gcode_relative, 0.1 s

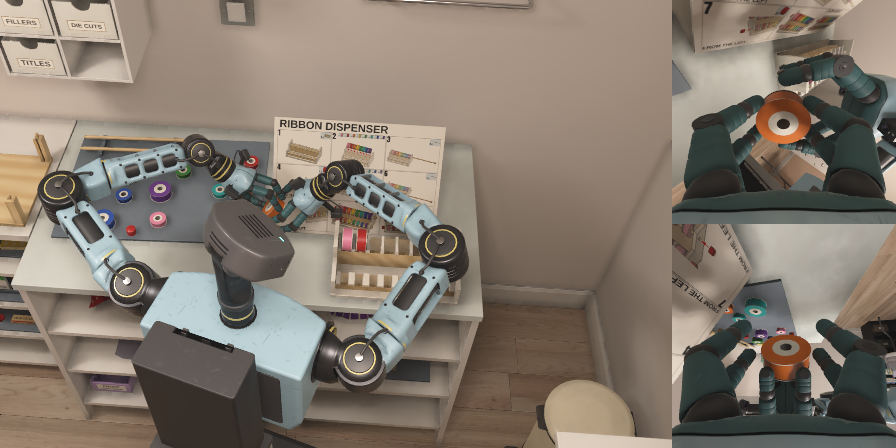R 457 90 159, -9 66 -74, -99 -14 0, 66, tips 19 -41 131, 19 41 131, -19 42 131, -19 -42 131. L 453 116 173, 10 -73 -67, 10 -66 74, 39, tips 19 27 130, 19 -28 131, -19 -30 131, -19 29 131. Base. Camera -611 -408 1544, 60 20 -77, 35 -94 2

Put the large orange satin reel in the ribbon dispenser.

T1 G91 G1 X0.0 Y0.0 Z0.0 A0.0 B0.0 C0.0 S66.7
T2 G91 G1 X0.0 Y0.0 Z0.0 A0.0 B0.0 C0.0 S23.9
